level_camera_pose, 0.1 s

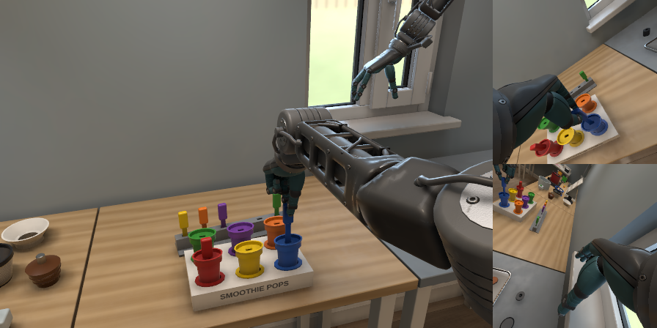R 386 275 1121, 0 100 0, -100 0 0, 96, tips 15 -12 123, 21 106 124, 4 106 125, -13 107 122. L 71 382 655, 1 100 -1, 28 -1 -96, 2, tips 15 -33 124, 16 -55 126, 7 -45 63, -11 -43 56. Base. Camera 568, -1 40 92, 100 4 0
R597569530500600500400500500096t500500500i500500500m500500500r500500500 L518596414501600499528499404002t500500500i500500500m500500500r500500500 B500500500

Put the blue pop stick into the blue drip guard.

L518602414501600499528499404000t501491498i501510497
